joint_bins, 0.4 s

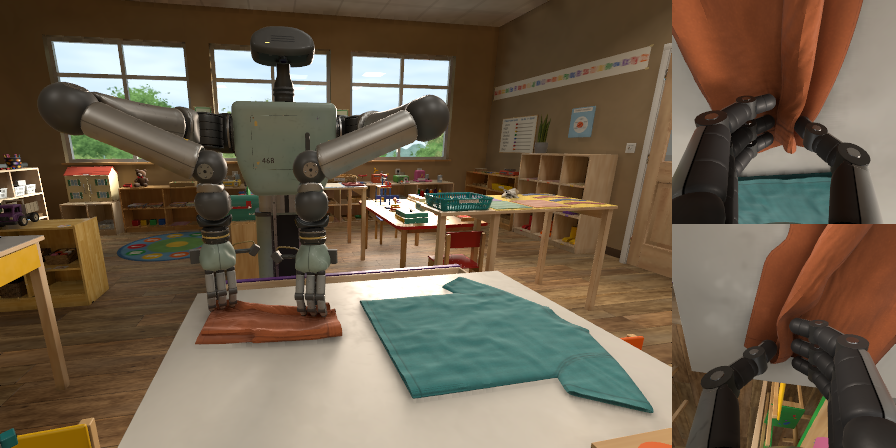R joints 100 38 -120 129 -67 -9 162, 378 -177 813, 0 -1 -100, 97 26 0, 14, tips 0 -16 145, 23 15 147, 0 15 147, -23 15 147. L joints 96 15 -113 111 -69 -10 165, 451 40 813, 13 1 -99, -93 34 -12, 19, tips 0 19 145, 23 -17 146, 0 -17 146, -23 -18 147. Torso joints 690. Base. Camera 1131 -38 1167, -96 18 -23, 18 98 0

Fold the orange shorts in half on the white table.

127 128 128 131 128 126 131 61 128 121 128 128 135 128 128 134 128 128 135 128 128 128 128 131 127 127 131 74 128 135 128 128 121 128 128 121 128 128 121 128 128 128 128 128
